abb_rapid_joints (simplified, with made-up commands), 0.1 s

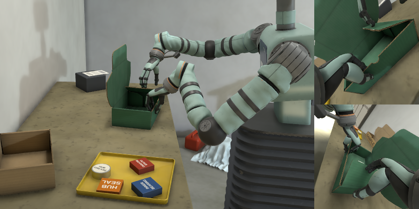R joints 60 50 -40 97 104 -76 9, 540 -115 114, -2 9 -100, 49 87 7, 64, tips 13 1 104, 17 78 105, 3 77 105. L joints 47 18 -41 110 48 -121 96, 499 29 49, 8 0 -100, -100 3 -8, 0, tips 14 -32 104, 18 -41 105, 5 -42 104. Torso joints 221. Base. Camera 307 1300 537, 13 -93 -34, -99 -15 4
T_ROB_R: MoveAbsJ [60.3,50.4,-40.0,96.8,103.7,-75.9,9.5], v10, fine, tool0;
T_ROB_R: g_MoveTo 64.5;
T_ROB_R: Set_thumb [13.0,0.5,104.4];
T_ROB_R: Set_index [17.5,77.7,105.2];
T_ROB_R: Set_middle [3.0,77.4,105.2];
T_ROB_L: MoveAbsJ [46.6,17.7,-40.7,110.1,47.8,-121.1,95.6], v10, fine, tool0;
T_ROB_L: g_MoveTo 0.0;
T_ROB_L: Set_thumb [13.6,-32.0,104.0];
T_ROB_L: Set_index [18.0,-41.2,105.2];
T_ROB_L: Set_middle [4.8,-41.8,103.9];
Set_torso [220.7];
Set_base [0.0,0.0,0.0];

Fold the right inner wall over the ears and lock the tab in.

T_ROB_R: MoveAbsJ [60.7,47.1,-38.8,91.5,108.9,-79.8,-2.4], v300, fine, tool0;
T_ROB_R: g_MoveTo 64.8;
T_ROB_R: Set_thumb [13.1,0.6,104.4];
T_ROB_R: Set_index [18.3,78.8,105.9];
T_ROB_R: Set_middle [3.4,77.5,105.1];
T_ROB_L: MoveAbsJ [46.5,17.9,-40.9,109.7,47.6,-120.6,95.5], v30, fine, tool0;
T_ROB_L: Set_thumb [17.4,-57.9,91.0];
T_ROB_L: Set_index [15.5,-24.3,97.1];
T_ROB_L: Set_middle [4.3,-33.7,99.3];
Set_torso [219.8];
Set_base [0.0,-0.1,0.0];
